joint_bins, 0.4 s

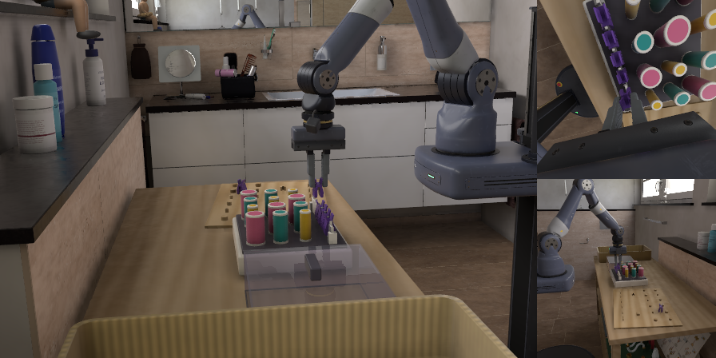R joints -23 41 94 0 45 -67, 462 168 921, 1 0 -100, 100 0 1, 17. Torso joints 555. Base. Camera 703 1532 1256, -9 -97 -23, -99 10 -3

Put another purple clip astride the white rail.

129 130 128 129 126 127 28 128 128 128 128
